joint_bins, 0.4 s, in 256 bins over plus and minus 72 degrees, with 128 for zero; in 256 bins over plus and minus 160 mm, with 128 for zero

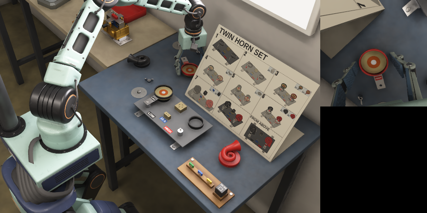R joints -31 58 -50 76 45 66 93, 630 40 34, 0 0 -100, -90 43 0, 86. Torso joints 284. Base. Camera -252 -791 1056, 46 52 -72, 76 -65 1

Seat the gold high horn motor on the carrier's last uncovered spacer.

128 128 128 128 128 128 128 107 128 128 128 128
